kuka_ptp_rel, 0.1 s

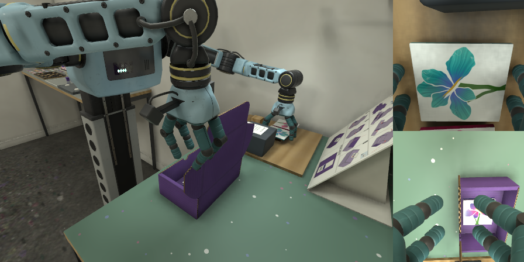R joints 96 38 -86 80 98 -95 -136, 541 -178 214, -2 10 -99, -100 1 3, 30, tips 19 -23 131, 19 23 131, -19 23 131, -19 -23 131. L joints 60 52 -61 69 72 -88 10, 546 392 42, 0 0 -100, -100 6 0, 109, tips 19 62 132, 19 -63 131, -19 -62 132, -19 62 131. Torso joints 698. Base. Camera 733 -418 416, -55 70 -45, 78 62 3

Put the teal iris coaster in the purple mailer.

R: GRIP(29.7)
L: GRIP(97.7)
L: SET_thumb({thumb_x 0.0, thumb_y -5.5, thumb_z -0.5})
L: SET_index({index_x 0.0, index_y 6.0, index_z 0.0})
L: SET_middle({middle_x 0.0, middle_y 5.5, middle_z -0.5})
L: SET_ring({ring_x 0.0, ring_y -6.0, ring_z 0.0})
